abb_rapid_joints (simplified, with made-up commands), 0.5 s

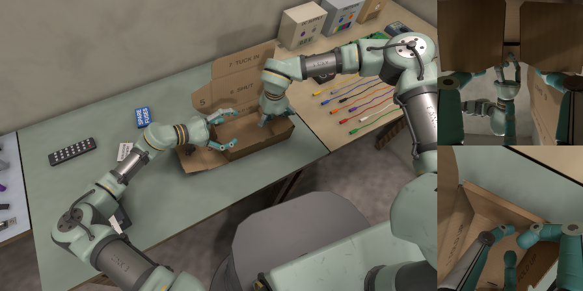R joints 105 23 -116 93 -114 91 40, 544 -150 55, 10 -18 -98, -99 -3 -10, 9, tips 0 1 146, 16 9 109, -16 10 108. L joints 68 42 -81 93 -47 41 34, 530 15 103, 8 -96 -27, 85 21 -49, 89, tips 0 53 147, 44 -26 147, -45 -26 146. Torso joints 259. Base. Camera 93 215 763, 49 -18 -85, -34 -94 1
T_ROB_R: MoveAbsJ [104.6,23.1,-116.0,93.5,-114.1,91.2,39.8], v10, fine, tool0;
T_ROB_R: g_MoveTo 9.4;
T_ROB_R: Set_thumb [0.0,0.5,146.3];
T_ROB_R: Set_index [16.3,9.4,108.7];
T_ROB_R: Set_middle [-16.2,9.6,108.1];
T_ROB_L: MoveAbsJ [68.1,41.7,-80.9,93.3,-47.5,41.1,34.0], v10, fine, tool0;
T_ROB_L: g_MoveTo 88.6;
T_ROB_L: Set_thumb [0.0,53.4,147.1];
T_ROB_L: Set_index [44.2,-26.1,146.7];
T_ROB_L: Set_middle [-45.2,-26.0,146.3];
Set_torso [259.4];
Set_base [0.0,0.0,0.0];

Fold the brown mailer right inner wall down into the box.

T_ROB_R: MoveAbsJ [101.0,29.9,-110.4,86.7,-102.8,87.4,21.4], v60, fine, tool0;
T_ROB_R: g_MoveTo 9.8;
T_ROB_R: Set_thumb [0.0,0.0,146.4];
T_ROB_R: Set_index [17.2,8.9,108.0];
T_ROB_R: Set_middle [-16.0,9.2,107.7];
T_ROB_L: MoveAbsJ [66.6,41.5,-80.1,92.8,-47.3,41.3,31.9], v20, fine, tool0;
T_ROB_L: g_MoveTo 93.6;
T_ROB_L: Set_thumb [0.0,53.6,146.3];
T_ROB_L: Set_index [55.2,-19.1,145.7];
T_ROB_L: Set_middle [-45.5,-26.2,146.3];
